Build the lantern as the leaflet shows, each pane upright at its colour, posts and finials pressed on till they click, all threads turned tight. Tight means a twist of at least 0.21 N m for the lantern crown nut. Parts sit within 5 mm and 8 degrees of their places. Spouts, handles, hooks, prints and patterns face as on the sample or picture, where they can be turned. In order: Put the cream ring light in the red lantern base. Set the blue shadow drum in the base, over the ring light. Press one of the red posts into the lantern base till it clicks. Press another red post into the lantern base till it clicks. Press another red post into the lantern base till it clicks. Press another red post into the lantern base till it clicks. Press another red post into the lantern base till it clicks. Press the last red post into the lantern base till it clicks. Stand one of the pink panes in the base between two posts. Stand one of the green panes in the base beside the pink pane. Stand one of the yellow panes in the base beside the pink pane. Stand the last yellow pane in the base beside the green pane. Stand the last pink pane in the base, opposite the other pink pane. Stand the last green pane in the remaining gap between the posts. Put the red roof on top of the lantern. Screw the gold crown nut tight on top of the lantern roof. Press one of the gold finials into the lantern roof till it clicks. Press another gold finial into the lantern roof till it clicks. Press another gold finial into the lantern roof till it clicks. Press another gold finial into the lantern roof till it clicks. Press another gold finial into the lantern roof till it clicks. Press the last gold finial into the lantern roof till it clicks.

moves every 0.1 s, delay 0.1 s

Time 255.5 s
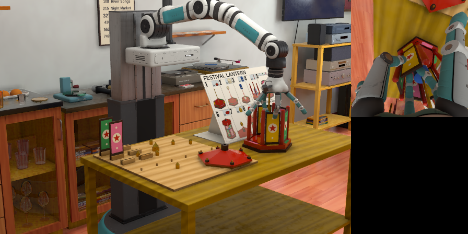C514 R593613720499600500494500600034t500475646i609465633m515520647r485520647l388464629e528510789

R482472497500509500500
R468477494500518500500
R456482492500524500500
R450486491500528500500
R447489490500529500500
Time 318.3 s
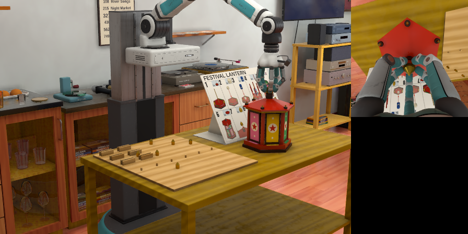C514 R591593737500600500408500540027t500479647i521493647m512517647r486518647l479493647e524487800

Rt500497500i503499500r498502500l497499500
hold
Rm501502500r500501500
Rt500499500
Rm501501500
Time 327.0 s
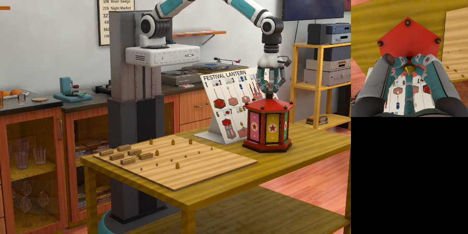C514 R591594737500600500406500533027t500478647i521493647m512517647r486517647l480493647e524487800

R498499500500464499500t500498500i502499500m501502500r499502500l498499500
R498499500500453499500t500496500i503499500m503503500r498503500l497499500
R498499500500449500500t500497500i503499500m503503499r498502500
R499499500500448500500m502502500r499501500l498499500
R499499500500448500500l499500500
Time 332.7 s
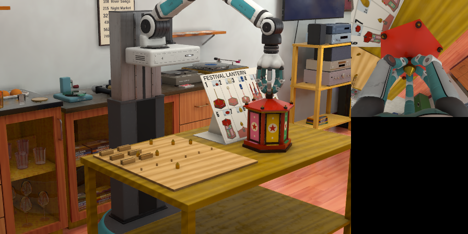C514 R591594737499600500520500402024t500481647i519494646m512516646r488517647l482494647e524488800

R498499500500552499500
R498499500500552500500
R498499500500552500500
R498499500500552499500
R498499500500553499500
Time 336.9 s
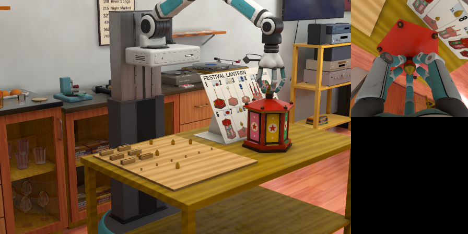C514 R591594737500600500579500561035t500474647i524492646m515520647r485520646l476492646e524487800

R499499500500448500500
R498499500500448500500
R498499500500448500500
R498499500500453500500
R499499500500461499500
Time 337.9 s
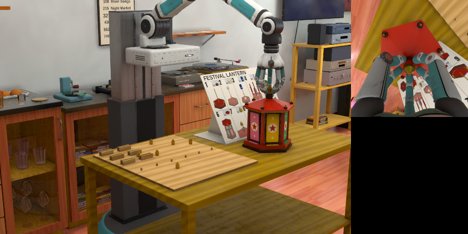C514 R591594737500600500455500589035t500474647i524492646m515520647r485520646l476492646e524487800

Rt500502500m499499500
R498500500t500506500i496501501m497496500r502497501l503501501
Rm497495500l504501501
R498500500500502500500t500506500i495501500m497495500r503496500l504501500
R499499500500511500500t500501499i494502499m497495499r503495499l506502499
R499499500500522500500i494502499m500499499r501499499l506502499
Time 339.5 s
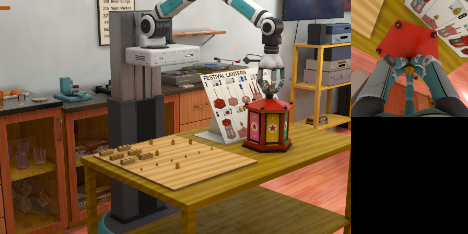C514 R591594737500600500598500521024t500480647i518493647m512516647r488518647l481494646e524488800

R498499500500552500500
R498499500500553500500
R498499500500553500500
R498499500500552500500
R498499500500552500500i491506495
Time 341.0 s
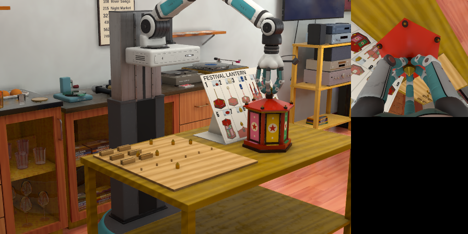C514 R592594737500600500409500459024t500480647i518494647m511516647r488517647l481494646e524488800

R498499501500518500500
R498499501500509499500
hold
R498499500500500500500
hold
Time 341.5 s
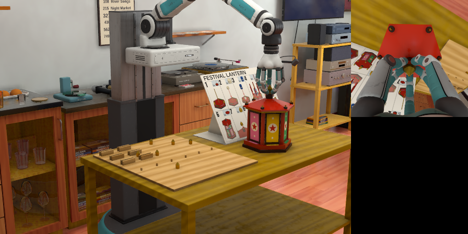C514 R591595737500600500402500481024t500480647i518494647m511516647r488517647l481494646e524488800

hold
R498498501t500506498i493505496m494493496r504492496l507501497
Rt500502499i498502499m498498499r501497499l502501499
R498497501t500500499i501500500m500501500r500501500l499500500
R498497501500498500500t500499500r500501500
R498498500500490500500m500501500r499501500l499500500
R498498500500479500500t500499500i500500499m501500500
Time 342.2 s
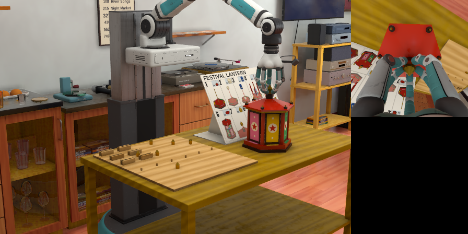C514 R591594737500600500402500478027t500478647i520493647m512517647r488519647l479493647e524487800

R498499500500464500500t500498499i502499499m502502499r498502499l497499499
R499499500500453500500t500496499i504498500m503503500r498503500l496499500
R499499500500449500500m502503499
R499499500500448500500t500498500m502502500r499501500l498499500
R498499500500448500500i501500500l500499500
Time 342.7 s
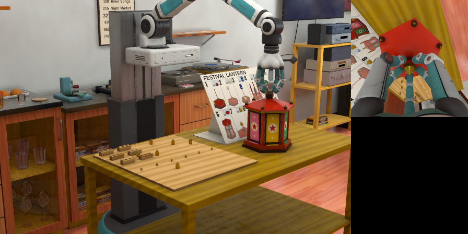C514 R591594737500600500447500415035t500474647i524492647m515520647r486521647l476492646e524488800

R498499500500448500500
R498498500500448500500
R499498500500448500500t500501500
R499499500500448500500l500501500
R498499501500448500500
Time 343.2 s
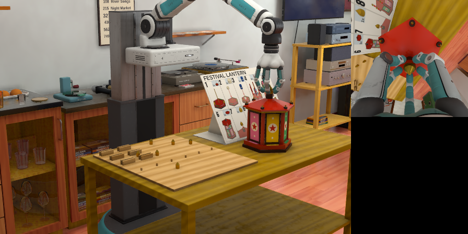C514 R591594737500600500542500409035t500474647i524492647m515521647r485521647l476492646e524487800

R498499501500448500500
R499499500500448500500
R499499500500452500500
R498499500500458500500
R498499500500467500500
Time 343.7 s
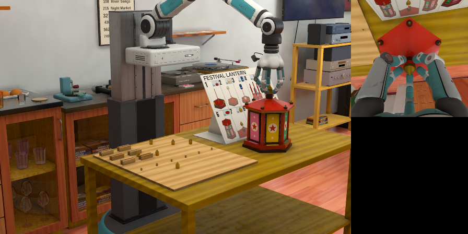C514 R591594737500600500598500481035t500475647i524492647m515521647r485521647l476492646e524487800

R498499500500478500500
R498499500500487500500
R499499500500494500500
hold
hold
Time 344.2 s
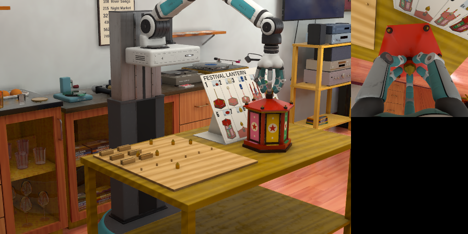C514 R591594737500600500599500512035t500475647i524492647m515521647r485521647l476492646e524488800

hold
R498500501t500503500i497501500m498497500r501497500l502500500
Rt500505500i495502500m497496500r502496500l504501500
R498500500t500505500i495502500m496496500r503496500
R498499500500502500500t500505500i495502500m496495500r503496500l504501501
R498499500500511500500t500501500i499500500m496495500r500499500l504501501
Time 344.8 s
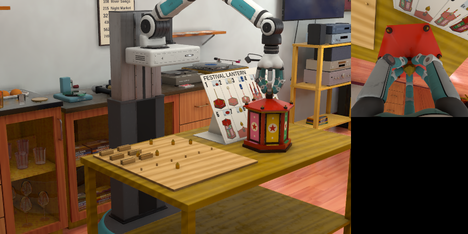C514 R591594737500600500599500511026t500480647i520493647m512517647r487518647l479493647e524488800

R499499500500523500500m500499499l505502500
R499500500500537499500t500504498i495502497m496496497r503495497l504501497
R498500500500547499500t500508497i490505495m493493495r506492496l508502495
R498499500500551500500t500509496i488506494m491491494r507491495l510502494
R499499500500552500500
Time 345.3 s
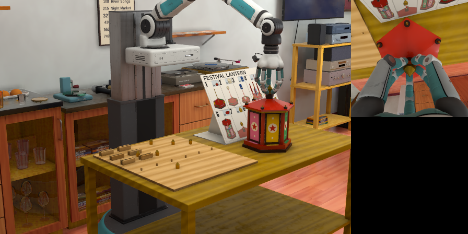C514 R591595737500600500582500443024t500481647i519493647m512516647r488516647l480495647e524488800

R499499500500553500500l510501495
R498498500500553500500m492491494
R498498500500550500500r507492495
R498499500500544499500
R498499500500534499500
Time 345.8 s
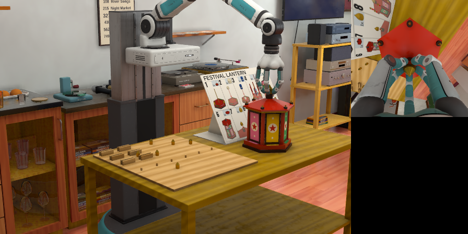C514 R591595737500600500501500400023t500481647i519493647m512516647r488516646l480494647e524488800

R498498500500524500500
R498498500500514500500
R498498500500506500500
Rl511500495
hold
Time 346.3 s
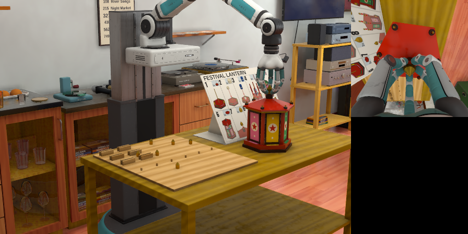C514 R591595737500600500477500403023t500481647i519493647m512516647r488516646l481494646e524488800

hold
R498498500500510500500
R498498500500522500500
R498498500500536500500
R498498500500547500500
R498498500500551500500m490493494l511499495
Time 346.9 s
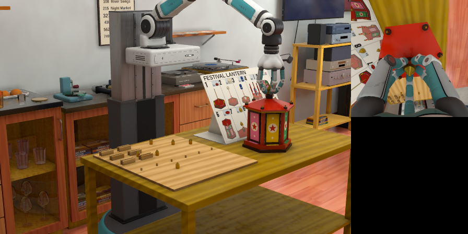C514 R591595737500600500440500420023t500481647i519492647m513515647r489517646l480495646e524488800

R498498500500553500500
R498499500500553500500i491506495m486496494r502489495
R497499500500552500500
R497499501500546500500i494508496m486496495r498486495
R498499501500537500500i494511496m490494495r497486496l512498495
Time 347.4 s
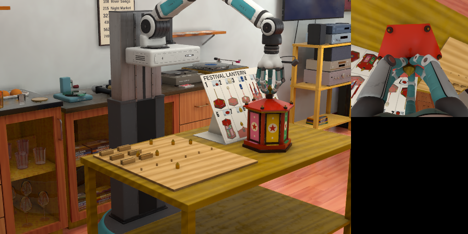C514 R591594737500600500400500505023t500481647i516490646m511515646r493519646l480495646e524488800

R498499501500526500500i495513496l513496495
R498499500500517500500
R498499501500509500500m488494494r503489495l511501495
Ri492503496l509504496
hold
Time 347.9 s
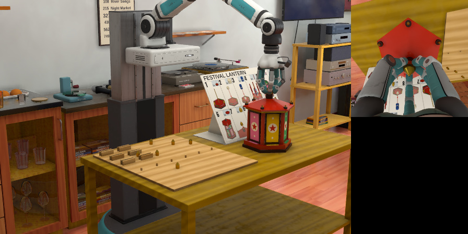C514 R591594737500600500408500539024t500480647i519497647m514515647r487516647l482490646e524488800

Ri492501496m487495494l509505495
Rt500507497i494501497m490496496r503492496l507504496
Rt500502499i498501499m497499499r501497499l502501499
Rt500499500i501500500m500501500r499500500l500499500
R498498501m500501500r499500500l499500500
R498498501500499500500i501500500m500501500r499501500l499500500
R498498500500491500500t500500499m500501500l499500500
R498498500500480500500t500498499i503500499m501503499r498503499l497499499
R499499500500465500500t500495499i504498499m502504499r498503500l495500500
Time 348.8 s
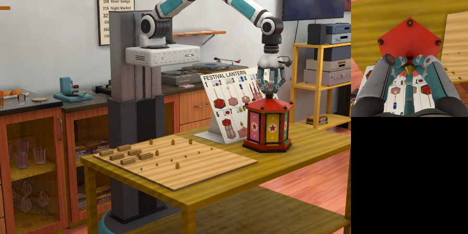C514 R591594737500600500403500525029t500478647i521496647m515516647r486518647l480490646e524487800

R499499500500455500500i504497500m501504500l496501500
R499499500500457499500t500498500i502497500m500503500l497502500
R498499500500465499500r500501500l499502500
R498499500500475500500t500501500i500499500m499501500
R498499500500484500500i500499500
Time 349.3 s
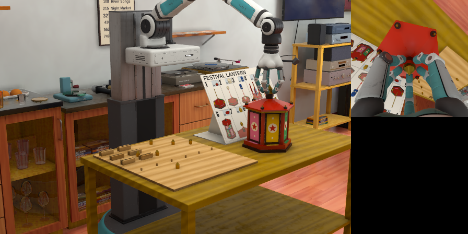C514 R591594737500600500410500457036t500474647i524493646m516520647r485521647l476492646e524487800

R499499501500492500500
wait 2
R498499500
Rt500502500i499500500m499498500r501498500l501501500
R498500500t500505500i496501500m497496500r503496500l504502500
Rt500505500m497496500r503496500
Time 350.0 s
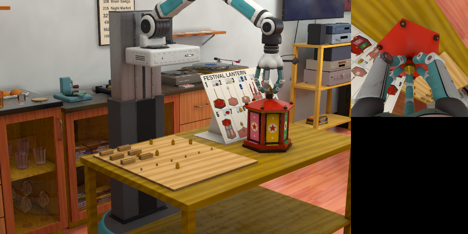C514 R591594737500600500413500450032t500476647i523493646m514519647r486519647l477493646e524487800

R498500500t500505500i496501500m497496500r504495500l504501500
Ri496501500m497495500r504495500l505501500
Rt500500499i495501500m500499500r504495500l501500500
Rt500504498i496501498m496495497r503496497l504501498
R499500500500502500500t500510496i489504494m492490493r507490493l511504494
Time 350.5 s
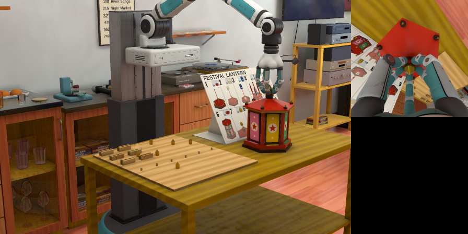C514 R591594737500600500413500451025t500478647i520493647m513517648r489515648l480493647e524488800

R499500500500505500500t500515493i483506489m488484489r511485488l518506490
R499500500500512500500t500515492i482506489m487483488r512483488l519507489
R499501500500520500500l518506489
R499501500500524499500m486484488l517504490
R498501499500526499500i483508489m484485488r508481488
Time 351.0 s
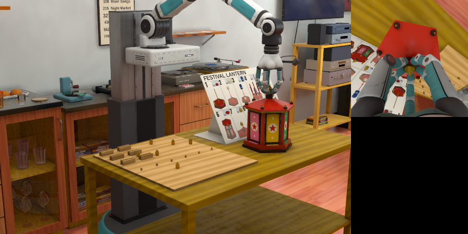C514 R591595737500600500403500476023t500480647i518491646m514514647r492517647l481497645e524488800

R498500500500527500500i484510490m483486488l517499491
R499500500500526500500i487513491m484488489r505479489l519497491
R499500500500524500500i488515491m484489490r503478489l519495491
R498499501500522500500i490517492m483490490r501477489l520493491
R499499501500520500500i490519491m482491490r499476489l520492490
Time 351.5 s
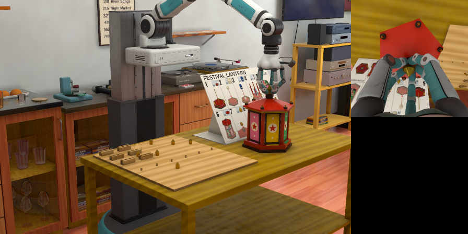C514 R591595737500600500402500521022t500481646i515488645m514512646r496518646l480499645e524488800

R499499500500517500500i490520491r497475489l521491490
R499499500500510500500i491521491m482492490r497474488l521490490
Rm481492490l522489489
hold
hold
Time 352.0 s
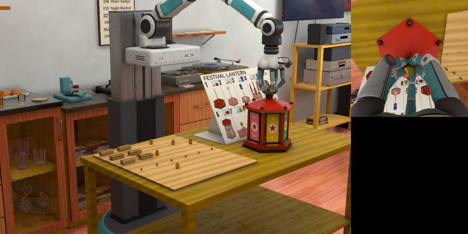C514 R591595737500600500406499535022t500481646i515489645m513513646r495519646l480496646e524488800

R499499501t500508496i494509496m492495496r500486495l511499495
Rt500501500i499500500m500499500r501500500l500501500
Rt500499500i501500500m501500500r499500500
Rm500501500r498500500l499500500
Rt500499499
Rt500499499i501501499m499501499r498500499l499499499
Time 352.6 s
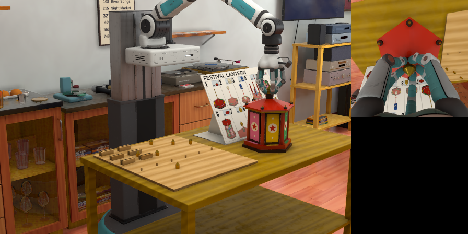C514 R591595737500600500407500536027t500479646i517487645m515514646r495521646l478497646e524488800

Rt500495500i505500500m502504499r495503500l495497500
Rt500493501i510501501m503509500r491505500l494495501
Ri512503501m502509500r489503500
Rt500497500i506503501m501506501r492501501l498497501
Rm500502501r496499501
Ri500501501l500499500
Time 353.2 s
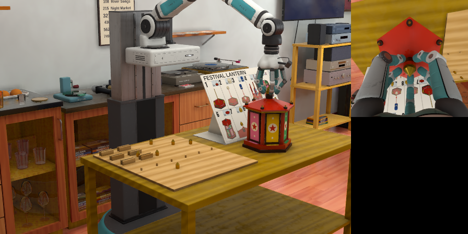C514 R591595737500600500407500536042t500472647i527490646m517523646r484524647l473492647e524488800

Rl500499500
R498498500m499500500
hold
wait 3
R499491500t500499500i501500500m501501500r499500500l499499500
R498482500
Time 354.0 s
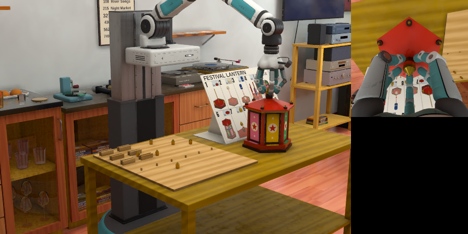C514 R591594737499600500407499536041t500471647i527491647m517523647r484523647l473491647e524487800

R496472500
R492467500500498499500
R483472501500492500500
R474482501500486500500
R468492500500483500500
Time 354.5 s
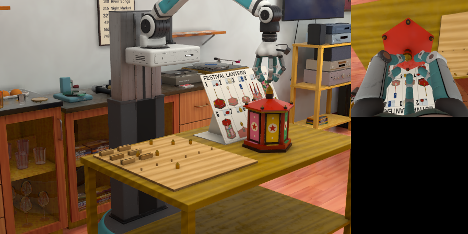C514 R586581737500600500404500528043t500471647i528491647m518524647r483523647l472491647e517478804

R465499500500481500500
R462504501500481500500
R462508501500481500500
R461512500500481501500
R460514500500481501500
